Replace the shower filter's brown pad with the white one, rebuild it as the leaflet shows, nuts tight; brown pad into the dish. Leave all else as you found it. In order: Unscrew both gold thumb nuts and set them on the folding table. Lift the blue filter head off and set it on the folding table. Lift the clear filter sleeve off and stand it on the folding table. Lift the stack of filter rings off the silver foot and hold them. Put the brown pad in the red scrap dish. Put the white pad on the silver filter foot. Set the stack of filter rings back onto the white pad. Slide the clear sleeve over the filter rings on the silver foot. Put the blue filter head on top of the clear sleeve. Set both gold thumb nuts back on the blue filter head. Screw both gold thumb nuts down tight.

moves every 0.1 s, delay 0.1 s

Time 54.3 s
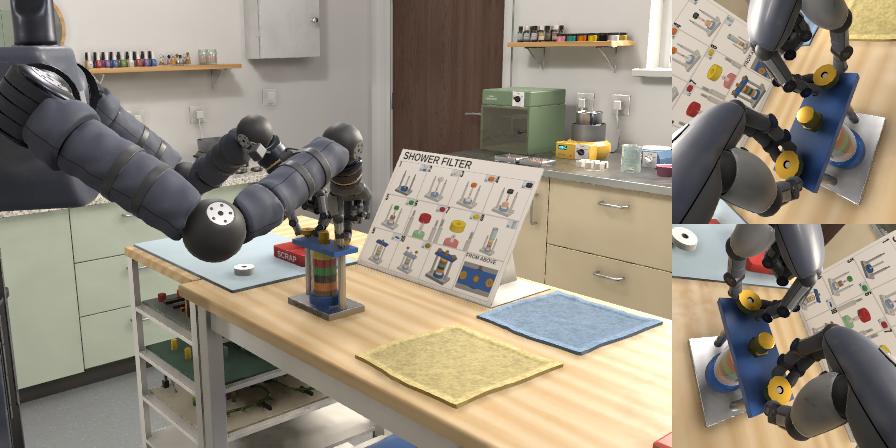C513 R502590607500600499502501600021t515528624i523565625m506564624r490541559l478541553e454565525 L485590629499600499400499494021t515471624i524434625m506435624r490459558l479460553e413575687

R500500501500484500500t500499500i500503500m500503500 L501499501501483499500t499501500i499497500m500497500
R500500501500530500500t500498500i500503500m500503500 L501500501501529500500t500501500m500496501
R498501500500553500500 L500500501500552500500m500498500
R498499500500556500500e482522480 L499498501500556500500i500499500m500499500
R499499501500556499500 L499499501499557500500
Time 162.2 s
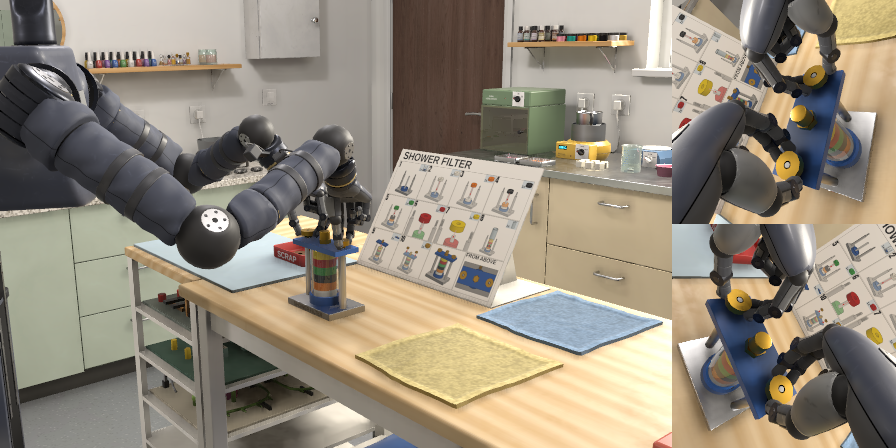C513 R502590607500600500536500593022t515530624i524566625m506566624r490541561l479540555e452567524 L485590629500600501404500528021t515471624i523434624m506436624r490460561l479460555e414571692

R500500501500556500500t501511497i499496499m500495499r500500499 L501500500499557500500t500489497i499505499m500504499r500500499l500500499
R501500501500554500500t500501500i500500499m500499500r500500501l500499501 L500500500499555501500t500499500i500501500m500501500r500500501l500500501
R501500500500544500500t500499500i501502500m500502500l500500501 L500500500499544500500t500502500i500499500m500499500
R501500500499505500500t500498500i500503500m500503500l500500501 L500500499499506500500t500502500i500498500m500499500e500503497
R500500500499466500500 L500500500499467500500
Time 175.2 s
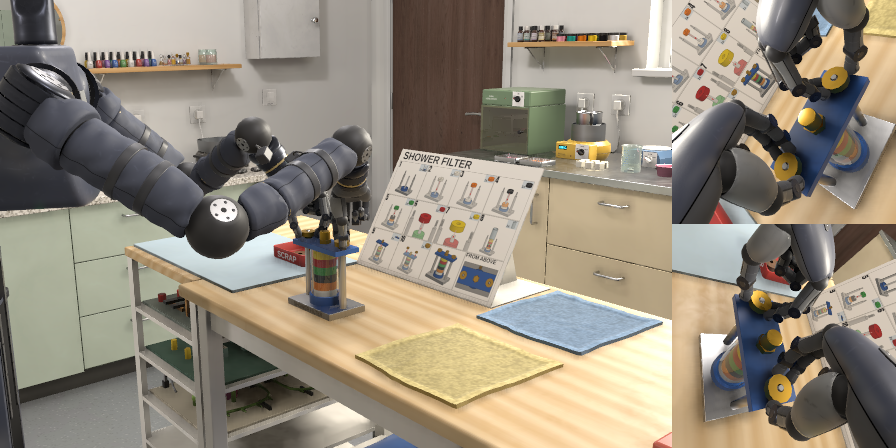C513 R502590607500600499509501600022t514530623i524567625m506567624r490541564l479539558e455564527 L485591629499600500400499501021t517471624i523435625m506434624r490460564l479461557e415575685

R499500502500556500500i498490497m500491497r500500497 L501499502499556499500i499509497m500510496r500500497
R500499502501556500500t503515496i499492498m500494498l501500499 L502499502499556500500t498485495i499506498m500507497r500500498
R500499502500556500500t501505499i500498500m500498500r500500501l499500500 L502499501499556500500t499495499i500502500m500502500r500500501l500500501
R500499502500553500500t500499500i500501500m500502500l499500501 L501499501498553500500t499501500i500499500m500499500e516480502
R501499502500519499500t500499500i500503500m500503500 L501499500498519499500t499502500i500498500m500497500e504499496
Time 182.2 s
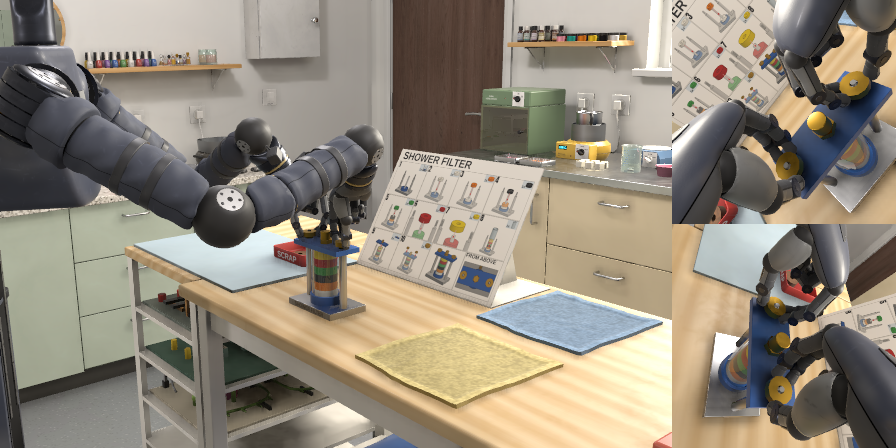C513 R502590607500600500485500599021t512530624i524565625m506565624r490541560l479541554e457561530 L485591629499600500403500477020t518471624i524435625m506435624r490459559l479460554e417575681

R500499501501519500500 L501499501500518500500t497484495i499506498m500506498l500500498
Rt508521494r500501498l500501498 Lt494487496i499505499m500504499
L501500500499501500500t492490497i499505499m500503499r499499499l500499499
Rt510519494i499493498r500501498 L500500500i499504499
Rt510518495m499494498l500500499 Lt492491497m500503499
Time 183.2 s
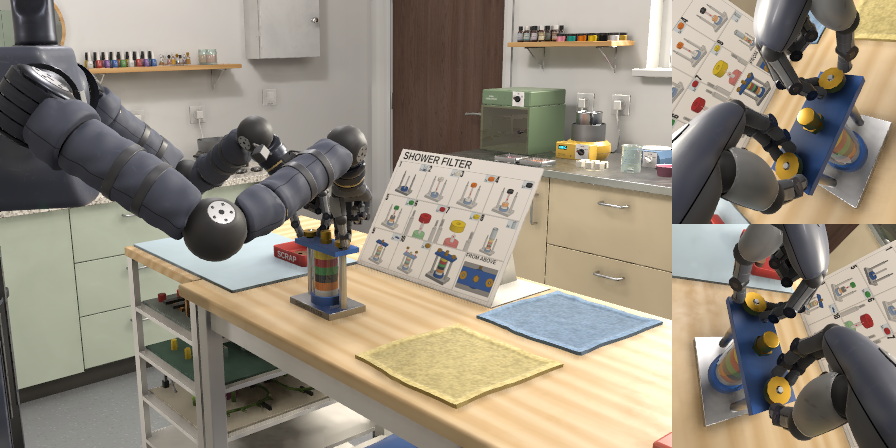C513 R502590607500600500508500600023t510528624i524566625m506566624r490542557l478542551e454564525 L486590629500600500400500500024t520472625i523433625m506434625r489458556l478459551e414574687

R499472497500502500500t500497500i500504500m500505500 L497472502500501500500t500504500i500496500m500496500
R498468492500504500500t502494500i500505500r500498503l500500501 L494468505500503500500t498506500i500496500m500495500r500500503l500500502
R496475484500509500500t504495500i500504500m500503500r500498504l501497503 L484474512500507500500t497505500i500497500r500501504l500501503e498488517
R495487477500514500500t504496500m500502501l501499503 L474485520500511500500t497503500m500498500r500502507l501503504
R493495473500517500500t503498500r500500502l501497504 L466492527500514500500t497501500l501502505
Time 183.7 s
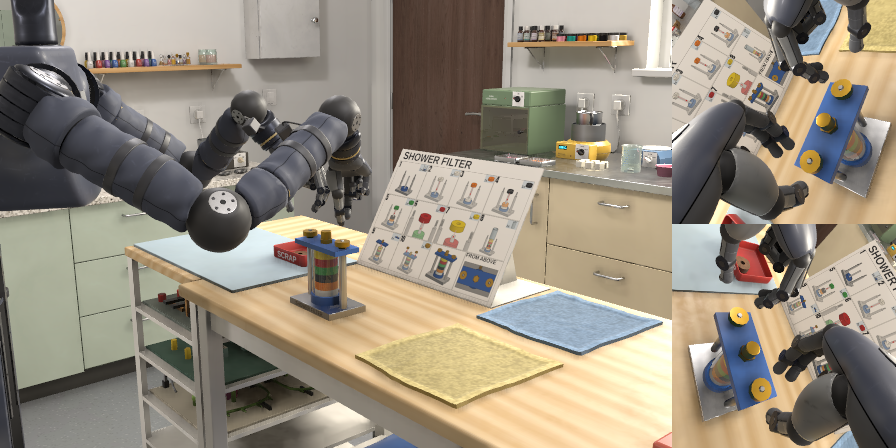C513 R501577603500600500518500598035t512522624i524571625m506572624r490541560l478540554e456560523 L481577633500600500400500507035t518478625i523428625m506428625r490458559l478460554e417569691

R493496472500518500500r500500502 L461494529500516500500r500499503
R493497472500518500500t501500500i500501500r500500502l501499503 L461495530500516501500r500500502l500499503
R494497472500517500500r500500502 L464495528500516501500r500500502l500500502
R494498472499517500500r500500502 L471496522500513501500
R494498472499517501500r500500502l500500501 L480497516500509500500
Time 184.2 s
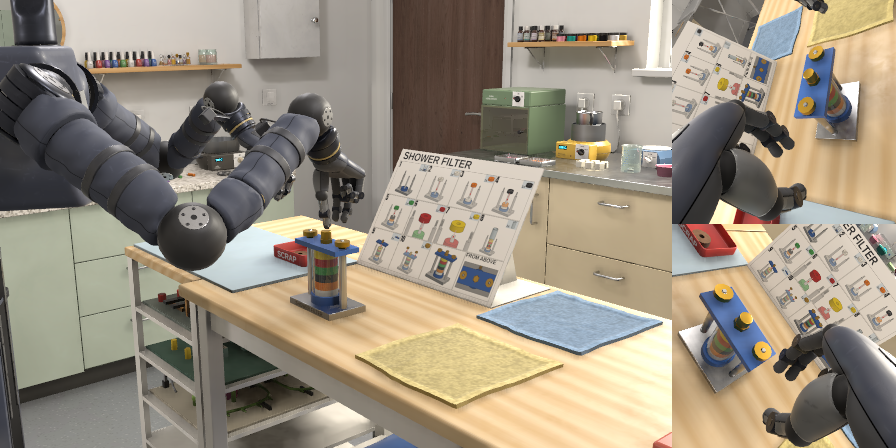C513 R498575588500600501548499587037t514521624i524573625m506573625r490541564l479539558e450563508 L462574648500600500406500535036t515479625i523428625m506428625r490459565l478461559e398566710

R494498471500517501500r500500502l500500501 L490499508r500501501
R494497472500517500500 L497500503500501501500
R495498475500515500500 L500500500
R496498480500512500500
R498499489499507500500
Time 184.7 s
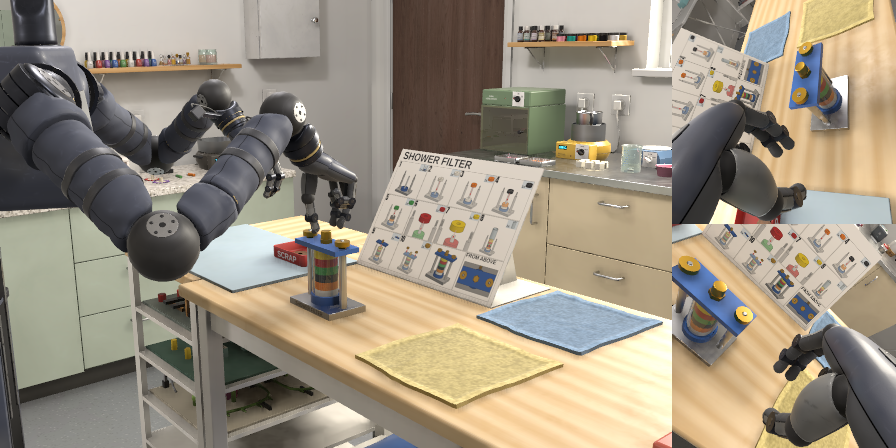C513 R495574574500600501572499569037t514521624i524573625m506573625r490540566l479539559e442563496 L458574651500600500408500540036t515479625i523428625m506428625r490460566l478461559e390563715

R499499497
hold
hold
hold
hold
hold
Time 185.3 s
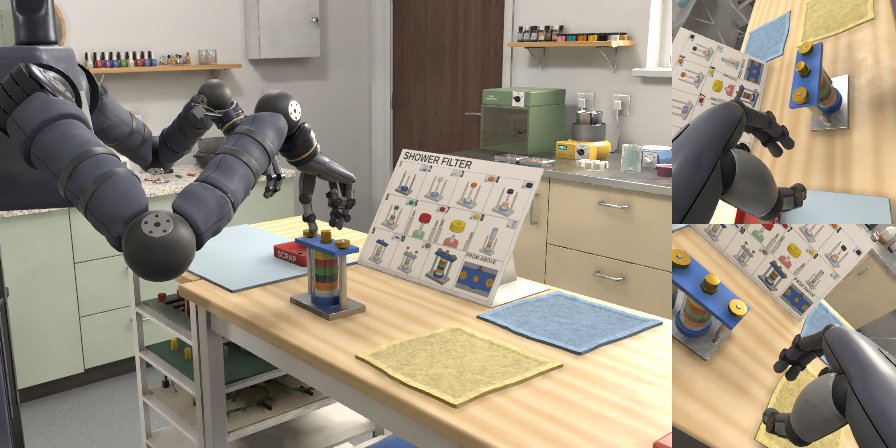C513 R495574572500600500575500566037t514521624i524573625m506573625r490540566l479539559e441562494 L458574651500600500408500540036t515479625i523428625m506428625r490460566l478461559e391563715

L499500499
hold
hold
hold
hold
hold
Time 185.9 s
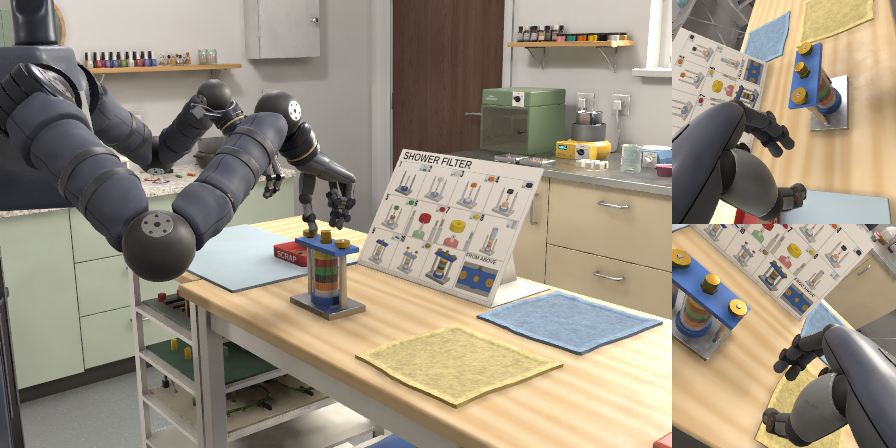C513 R495574572500600500575500566037t514521624i524573625m506573625r490540566l479539559e441562494 L458574651500600500408500540036t515479625i523428625m506428625r490460566l478461559e391563715

hold
hold
hold
hold
hold
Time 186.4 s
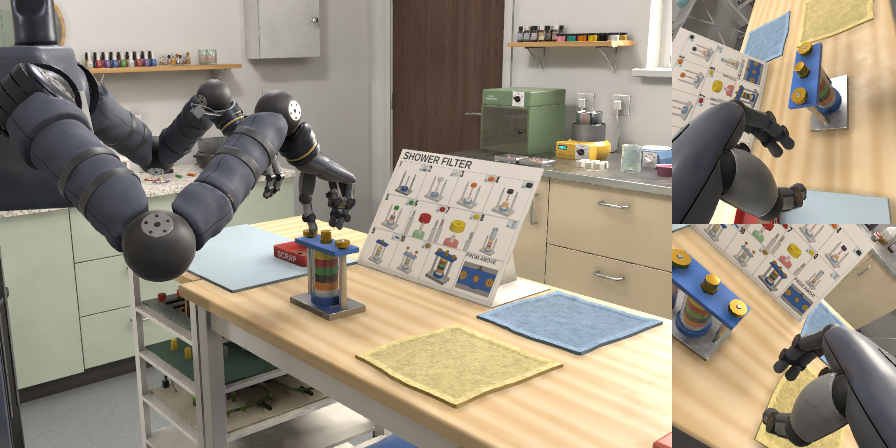C513 R495574572500600500575500566037t514521624i524573625m506573625r490540566l479539559e441562494 L458574651500600500408500540036t515479625i523428625m506428625r490460566l478461559e391563715

done
